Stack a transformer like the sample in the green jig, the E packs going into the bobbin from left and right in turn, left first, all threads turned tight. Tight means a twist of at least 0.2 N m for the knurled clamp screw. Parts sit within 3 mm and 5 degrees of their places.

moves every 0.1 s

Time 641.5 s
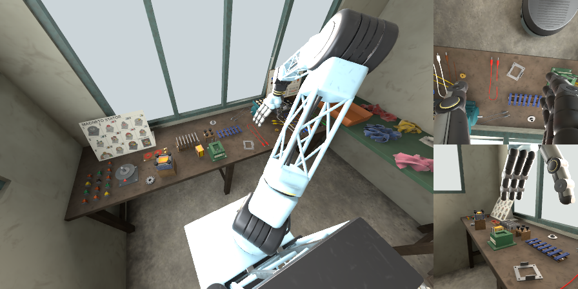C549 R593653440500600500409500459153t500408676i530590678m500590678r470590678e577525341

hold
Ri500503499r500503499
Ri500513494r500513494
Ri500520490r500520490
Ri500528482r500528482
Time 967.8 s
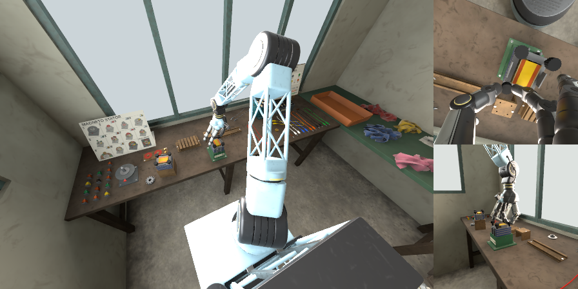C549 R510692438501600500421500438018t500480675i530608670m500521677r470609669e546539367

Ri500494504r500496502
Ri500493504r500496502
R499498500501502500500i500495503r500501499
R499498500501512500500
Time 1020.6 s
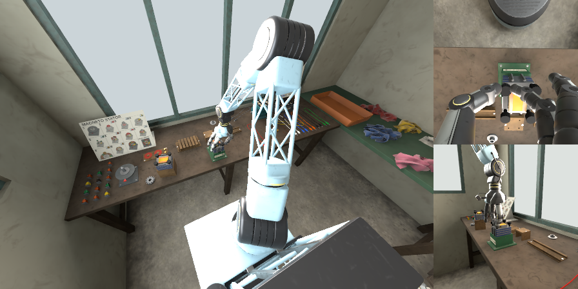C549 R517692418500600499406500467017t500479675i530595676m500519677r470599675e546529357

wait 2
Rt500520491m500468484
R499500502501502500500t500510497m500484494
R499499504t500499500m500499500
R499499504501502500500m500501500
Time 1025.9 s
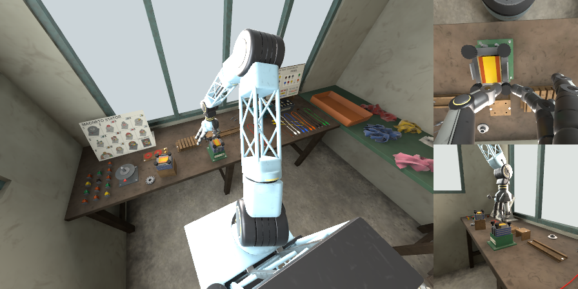C549 R494692431500600500403500474017t500479675i530600675m500520677r470603673e534536365

R500499503500512500500
R500500503500512500500
R500500503501512500500
R500500503501508500500
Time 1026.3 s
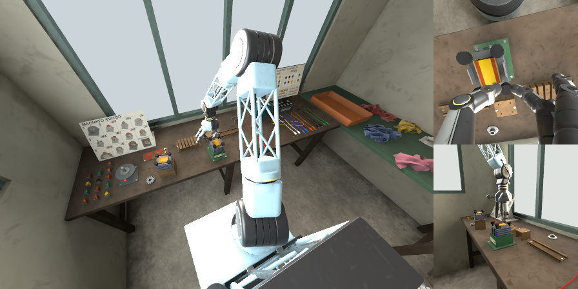C549 R494692432500600500401500490018t500479675i530600675m500520677r470603673e532536364

hold
hold
R500500502500506500500
R500500502500510500500
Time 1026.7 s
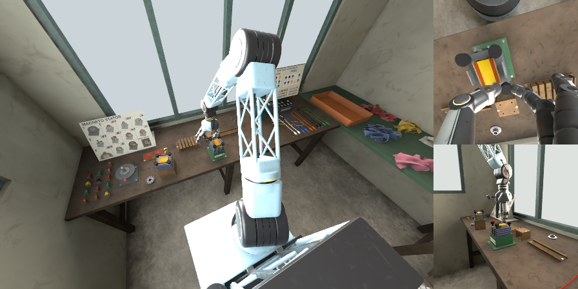C549 R494692432500600500400499494018t500479675i530600675m500520677r470603673e531536364

R500500502500512500500
R500500502501512500500
R500500502501512500500
R500500502501512500500
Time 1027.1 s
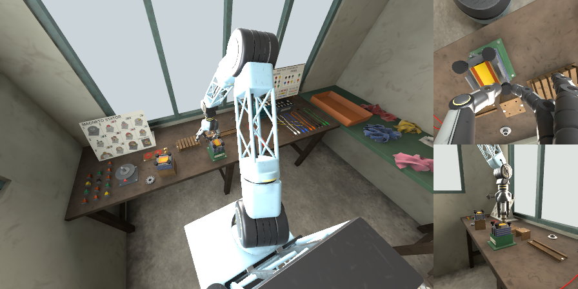C549 R494692432499600500401499510017t500479675i530600675m500520677r470603673e529535364

R501500503500508499500
hold
hold
R500500500500500500500
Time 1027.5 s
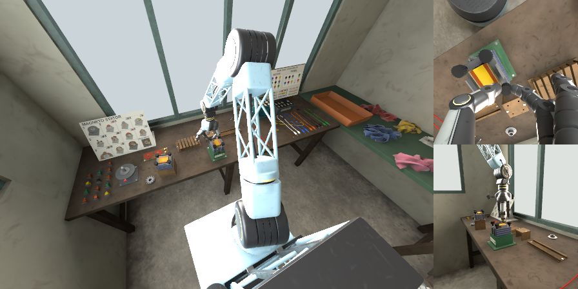C549 R494692431500600499401500516017t500480675i530600675m500520677r470603673e528535363

hold
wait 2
R500500500500500500500
hold
hold
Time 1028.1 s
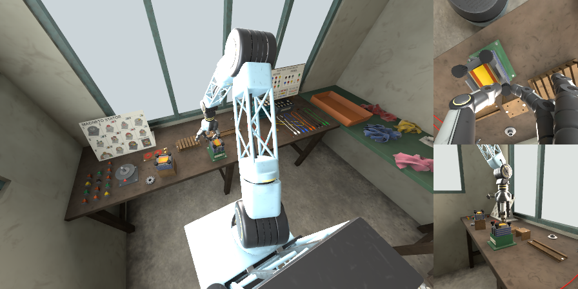C549 R494692431500600499401500515017t500480675i530600675m500519677r470603673e528535363

hold
Rt500520491i500499500m500468485
R501500502500501500500t500510496m500484494r500502499
R501499504501502500500t500499500i500501500m500499500r500501500
R501499504i500501500m500501500
R501500504
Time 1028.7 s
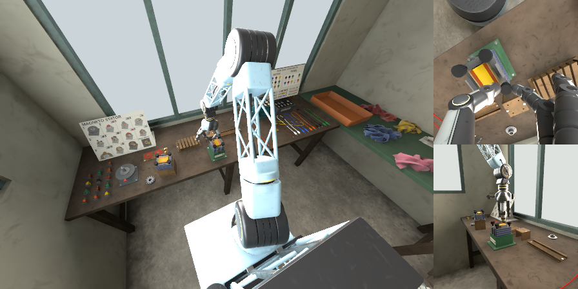C549 R494691432500600500401500517021t500477675i530600675m500522678r470603673e528535363

Rt500500499r500499500
Rt500499500i500503498m500500499r500502499
Rt500497500m500502499r500501500
R500499500t500497500r500500501
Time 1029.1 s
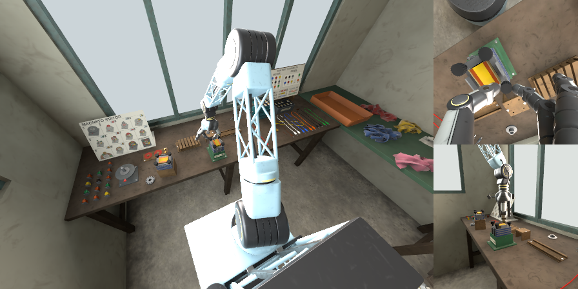C549 R494692432500600500401500517025t500476675i530602673m500524677r470605672e528535363

R500494500t500497500r500501499
R501487500500499500500t500499500i500503498r500504497
R505484501500493500500t500499500i500512492r500508495
R510484503500484500500i500515490m500501501r500515489
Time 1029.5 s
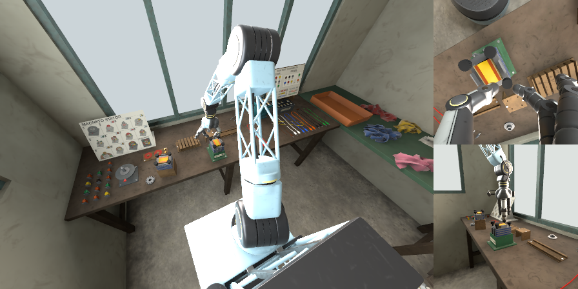C549 R496687433500600500401500510028t500474675i530609669m500525677r470605672e529533361

R517490507500473500500t500499501i500515489r500513491
R522496509500465500500i500511491r500516488
R525501510499461500500i500507494
R525502510500461500500t500499500i500505496
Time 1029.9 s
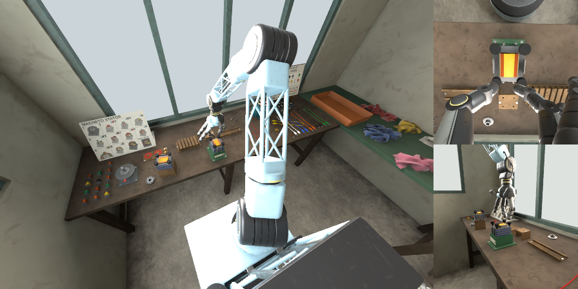C549 R505685436500600500409500460030t500473676i530622659m500526678r470620662e540534362

R519508508500470500500
R512515505500481500500r500505496
R505517502500491500500
R501513500t500502500m500498500
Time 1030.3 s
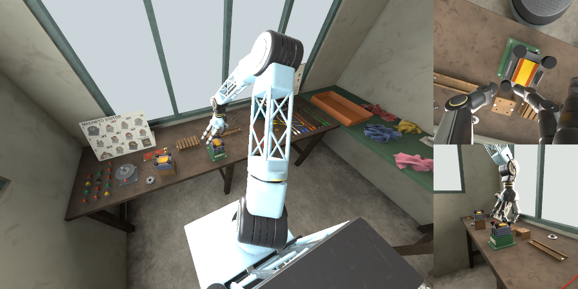C549 R509691438500600500421500438030t500472676i530624657m500526678r470624658e548538366

R500507499t500505500m500495500
R500502500m500495500
R501500500500500500500t500505500m500495500
Rt500505500m500499500
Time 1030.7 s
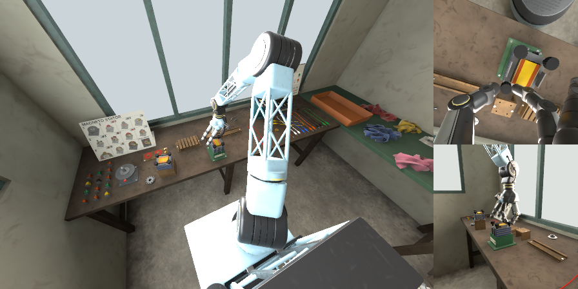C549 R509692438500600500421500438023t500477676i530624657m500522679r470625657e548539367

R500500500t500501500m500498499
Rt500508497i500498502m500485494r500497503
Rt500516493i500494505m500471488r500493506
Rt500523490i500493506m500463482r500493506
R500499500500501500500t500522490i500492506m500465483r500492506
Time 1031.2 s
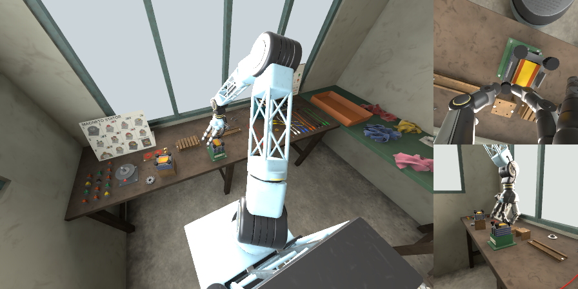C549 R509692438500600500421500438019t500478675i530620661m500520678r470620662e548539367

R500499500500504500500t500522490i500492506m500465483r500492506
R500499500500508500500i500492506r500492506
R500499500500511500500i500492505r500492505
R500499500500512500500i500492505r500492505
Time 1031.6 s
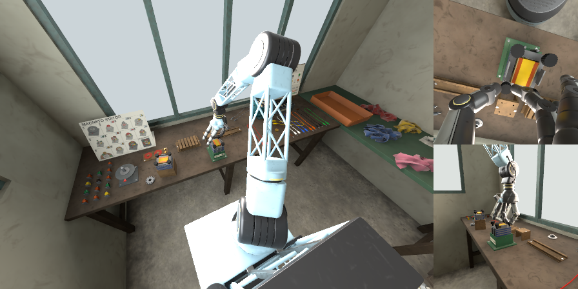C549 R509692438500600500417500445018t500479675i530612667m500520678r470612667e546539367

R500499500500512500500i500492505r500492505
R500499500501511500500i500492505r500492505
hold
R500499501500503500500
